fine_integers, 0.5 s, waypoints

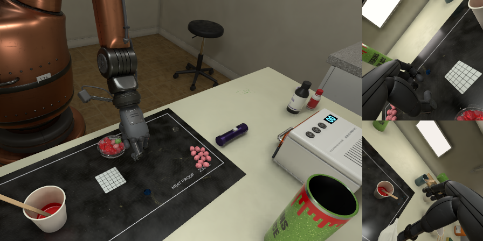R 529 -135 1048, 0 0 -100, 100 0 0, 81, tips 13 -10 103, 18 89 104, 3 90 105, -11 90 102. L 604 129 822, 2 -7 -100, -100 5 -3, 12, tips 14 -22 91, 15 -57 92, 5 -36 63, -9 -34 55. Camera 950 -60 1270, -54 54 -65, 62 77 12
52943,-13496,104800,-22219,-22209,4,8060,1251,-1033,10330,1776,8897,10428,329,8961,10529,-1056,8988,10219,60414,12885,82209,21357,-22560,1092,1230,1389,-2176,9068,1474,-5711,9189,529,-3623,6260,-864,-3368,5543

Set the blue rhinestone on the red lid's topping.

52941,-13489,104801,-22219,-22214,7,8060,1251,-1032,10330,1776,8897,10428,329,8961,10529,-1056,8988,10219,68593,12133,79064,21384,-22563,1135,1228,1397,-2122,9043,1471,-5717,9184,530,-3624,6271,-864,-3368,5553
